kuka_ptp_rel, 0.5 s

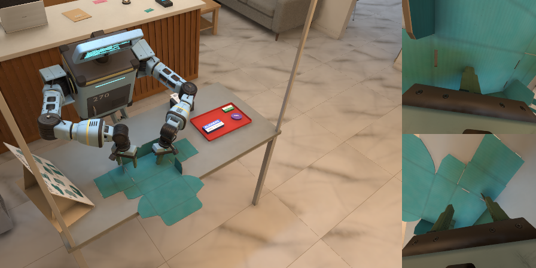R joints 120 27 -100 88 -85 81 -72, 546 -119 945, 2 2 -100, -74 -68 -3, 73. L joints 95 27 -85 85 85 -68 55, 537 57 835, 0 -35 -93, -2 -93 35, 0. Torso joints 428. Base. Camera 1580 -467 2178, -57 44 -70, 58 81 4

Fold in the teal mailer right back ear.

R: PTP_REL {A1 -2.94, A2 -1.05, A3 1.53, A4 -16.23, A5 1.23, A6 0.11, A7 -55.42}
R: GRIP(70.5)
L: PTP_REL {A1 -0.05, A2 -0.06, A3 -0.03, A4 -0.08, A5 -0.02, A6 0.02, A7 -0.01}
L: GRIP(4.2)
